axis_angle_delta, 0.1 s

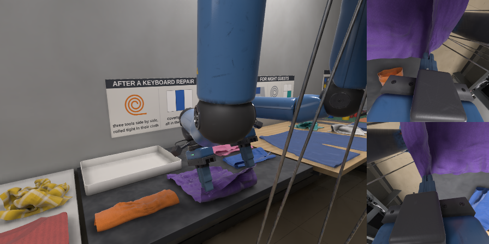R 320 -116 92, -39 0 -92, 92 -1 -39, 2. L 318 80 65, -39 0 -92, -92 1 39, 3. Base. Camera -125 424 388, 84 -50 -20, -52 -85 -4

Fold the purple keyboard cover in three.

right position: 1.9 0.0 -0.8; rotation: -0.05 1.00 -0.01 4.7; gripper: 0.3
left position: 1.1 0.0 -0.3; rotation: 0.00 1.00 0.00 4.7; gripper: 0.3
